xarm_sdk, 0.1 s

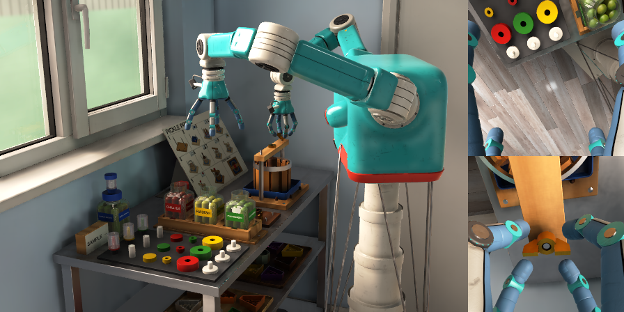R 277 -476 211, -1 0 -100, 26 -96 0, 40, tips 0 -27 123, 27 0 123, 0 26 122, -27 0 123. L 479 104 369, 0 0 -100, 0 -100 0, 126, tips 0 73 123, 73 0 123, 0 -73 123, -73 0 123. Base. Camera 346 1711 732, 5 -96 -27, -100 -5 -1
right.set_servo_cartesian([277.2, -475.9, 210.7, 179.9, 0.3, 15.3])
right.set_gripper_position(269)
right.move_thumb(0.0, -27.5, 123.3)
right.move_index(27.4, 0.0, 122.5)
right.move_middle(0.0, 25.8, 122.2)
right.move_ring(-26.8, 0.0, 123.0)
left.set_servo_cartesian([478.8, 104.1, 369.5, 180.0, 0.1, 0.0])
left.set_gripper_position(850)
left.move_thumb(0.0, 72.7, 123.1)
left.move_index(72.8, 0.0, 123.1)
left.move_middle(0.0, -72.8, 123.1)
left.move_ring(-72.8, 0.0, 123.1)
base.move(0.0, 0.0, 0.0)

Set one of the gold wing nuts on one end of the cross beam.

right.set_servo_cartesian([277.0, -475.8, 210.9, 179.9, 0.3, 15.4])
right.set_gripper_position(389)
right.move_thumb(0.0, -34.0, 123.0)
right.move_index(34.9, 0.0, 122.9)
right.move_middle(0.0, 36.0, 123.0)
right.move_ring(-34.7, 0.0, 122.8)
left.set_servo_cartesian([478.8, 104.2, 369.5, 180.0, 0.0, 0.0])
